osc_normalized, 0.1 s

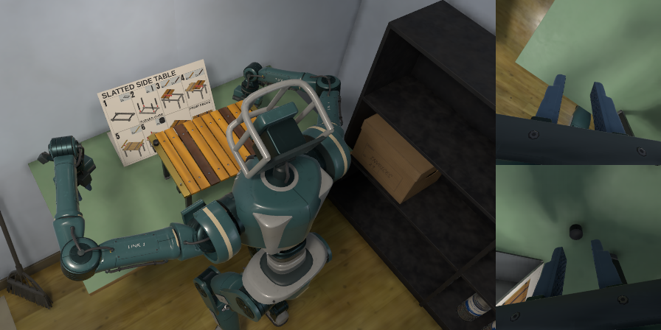R 507 -300 66, -10 23 -97, -91 -41 0, 32. L 419 408 274, -1 0 -100, 36 -93 -1, 32. Base. Camera -384 540 1416, 41 -42 -81, -64 -77 7

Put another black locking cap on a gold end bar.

[-0.001, 0.006, -0.029, 0.000, 0.000, 0.000, 0.41, 0.000, 0.000, 0.000, 0.000, 0.000, 0.000, 0.42, 0.000, 0.000, 0.000]
